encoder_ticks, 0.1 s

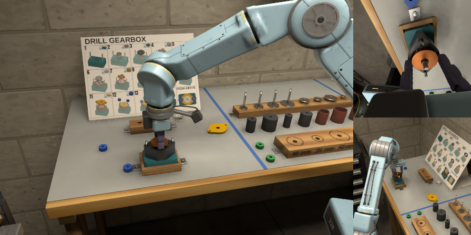R joints 17 41 16 81 -31 70 -41, 644 -80 90, 0 0 -100, 38 -92 0, 46. Torso joints 472. Base. Camera 505 486 506, 15 -85 -50, -98 -18 1
2241,2517,2224,2968,1695,2842,1583,46,472,0,0,2048

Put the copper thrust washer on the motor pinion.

2241,2520,2224,2971,1696,2834,1586,36,472,0,0,2048
